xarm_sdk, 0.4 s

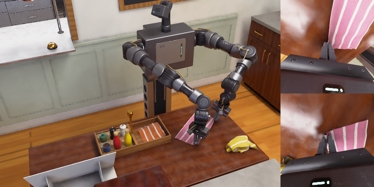R 628 -47 23, -6 -4 -100, -83 -56 7, 9. L 485 172 23, -22 -15 -96, -80 -54 27, 2. Base. Camera 1726 -731 1272, -78 25 -57, 33 94 -4
right.set_servo_cartesian([628.1, -46.8, 23.0, 176.0, -0.1, -56.0])
right.set_gripper_position(70)
left.set_servo_cartesian([484.6, 171.7, 22.8, 164.4, -0.2, -56.1])
left.set_gripper_position(16)
base.move(0.0, 0.0, 0.0)

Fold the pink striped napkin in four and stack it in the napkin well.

right.set_servo_cartesian([628.3, -46.7, 22.8, 176.0, -0.1, -56.1])
right.set_gripper_position(201)
left.set_servo_cartesian([484.9, 171.9, 22.6, 163.8, -0.2, -56.1])
left.set_gripper_position(186)
